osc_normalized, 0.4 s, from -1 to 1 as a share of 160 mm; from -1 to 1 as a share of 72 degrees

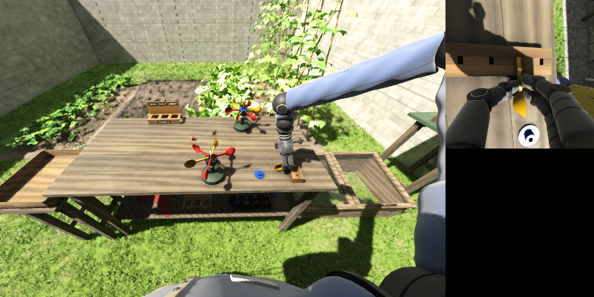R 643 -380 870, -22 -23 -95, -97 17 18, 1, tips 0 -12 176, 15 11 178, -15 12 178. Base. Camera 138 -10 1509, 72 -3 -70, -5 -100 0

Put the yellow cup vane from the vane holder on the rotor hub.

[0.001, 0.006, 0.210, 0.000, 0.000, 0.000, 1.00, 0.000, 0.000, 0.000, 0.000, 0.000, 0.000, 0.000, 0.000, 0.000, 0.000, 0.000, 0.000]
